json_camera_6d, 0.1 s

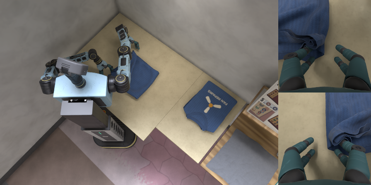R -41 -358 1890, 47 63 62, -70 69 -17, 53, tips 18 -35 131, 19 35 131, -19 35 131, -19 -35 131. L -250 -154 1839, 47 63 62, -70 69 -17, 54, tips 19 35 131, 19 -35 131, -19 -35 131, -19 35 131. Base. Camera 1700, -9 -33 -94
{"right": {"position": [-0.041, -0.358, 1.890], "rotation": [0.538, 0.353, -0.765, -0.701, 0.692, -0.174], "gripper": 0.053, "thumb": [0.018, -0.035, 0.131], "index": [0.019, 0.035, 0.131], "middle": [-0.019, 0.035, 0.131], "ring": [-0.019, -0.035, 0.131]}, "left": {"position": [-0.250, -0.154, 1.839], "rotation": [0.538, 0.352, -0.766, -0.699, 0.694, -0.172], "gripper": 0.054, "thumb": [0.019, 0.035, 0.131], "index": [0.019, -0.035, 0.131], "middle": [-0.019, -0.035, 0.131], "ring": [-0.019, 0.035, 0.131]}, "base": [0.000, 0.000, 0.000]}

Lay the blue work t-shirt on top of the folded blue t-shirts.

{"right": {"position": [-0.053, -0.367, 1.891], "rotation": [0.565, 0.391, -0.726, -0.701, 0.691, -0.174], "gripper": 0.056, "thumb": [0.018, -0.036, 0.131], "index": [0.019, 0.036, 0.131], "middle": [-0.019, 0.037, 0.131], "ring": [-0.019, -0.037, 0.131]}, "left": {"position": [-0.259, -0.165, 1.840], "rotation": [0.565, 0.390, -0.727, -0.699, 0.694, -0.171], "gripper": 0.056, "thumb": [0.019, 0.037, 0.131], "index": [0.019, -0.037, 0.131], "middle": [-0.019, -0.037, 0.131], "ring": [-0.019, 0.037, 0.131]}, "base": [0.000, 0.000, 0.000]}
